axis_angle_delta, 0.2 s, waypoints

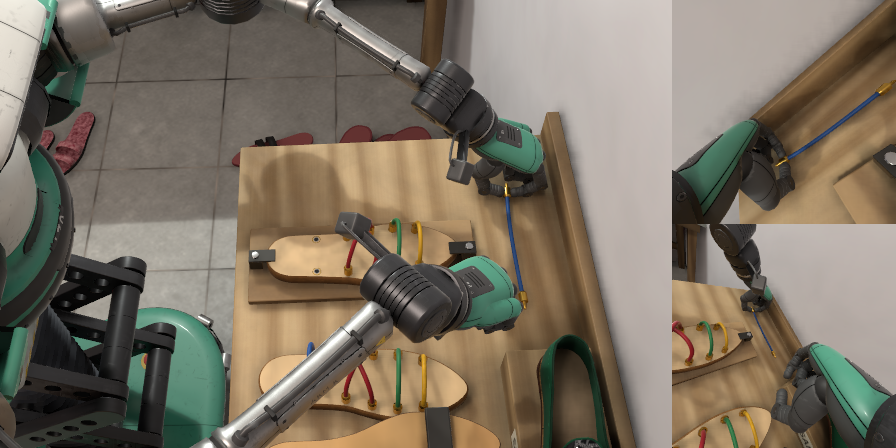R 626 -127 994, 0 0 -100, 80 60 0, 8, tips 18 31 106, 18 63 108, 6 43 74, -10 40 66, -22 39 59. L 722 118 876, 0 -1 -100, -100 3 0, 1, tips 18 -35 106, 19 -56 107, 6 -44 65, -10 -41 58, -22 -41 52. Base. Camera 511 -521 1813, -3 54 -84, 100 0 -3

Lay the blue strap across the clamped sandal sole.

right position: 0.0 0.0 0.0; gripper: 0.8; thumb: -0.1 0.0 0.0; index: 0.0 0.0 0.0; middle: 0.0 0.0 0.0; ring: 0.0 0.0 0.0; little: 0.0 0.0 0.0
left position: 0.0 -0.2 1.0; rotation: -1.00 0.04 0.00 0.5; gripper: 0.0; thumb: 0.1 -0.3 -0.2; index: 0.0 0.3 -0.1; middle: 0.0 0.0 0.0; ring: 0.0 0.0 0.0; little: 0.0 0.0 0.0
base: 0.0 0.0 0.0
